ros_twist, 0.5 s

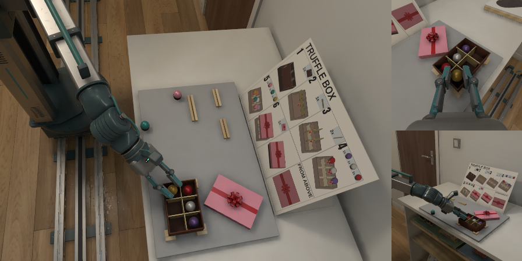R 437 -785 75, 58 -58 -57, -71 -71 0, 26. Camera 388 -1014 837, 17 45 -88, 98 -18 9

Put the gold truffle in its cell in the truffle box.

twist: {linear: {x: 0.000, y: -0.001, z: -0.002}, angular: {x: 0.00, y: 0.00, z: 0.00}}
gripper: {position: 0.026}
